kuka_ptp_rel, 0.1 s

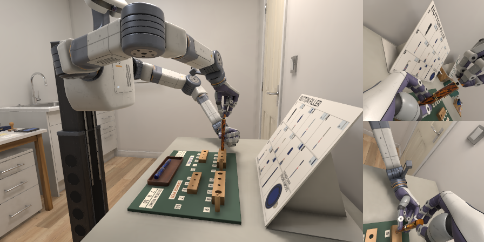R joints 97 27 -101 99 82 -46 22, 548 26 989, 0 0 -100, 57 82 0, 7, tips 14 35 124, 24 58 125, 6 56 125, -10 43 56, -22 41 51. L joints 73 34 -122 72 44 50 124, 549 34 888, -39 -92 1, -92 39 8, 9, tips 15 -34 125, 24 -57 126, 7 -58 125, -10 -43 56, -22 -41 51. Torso joints 695. Base. Camera 570 -825 1121, -22 96 -18, 97 22 -3

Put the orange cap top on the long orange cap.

R: PTP_REL {A1 -0.13, A2 -0.02, A3 -0.05, A4 -0.01, A5 -0.17, A6 0.08, A7 0.06}
R: GRIP(0.0)
L: GRIP(0.0)
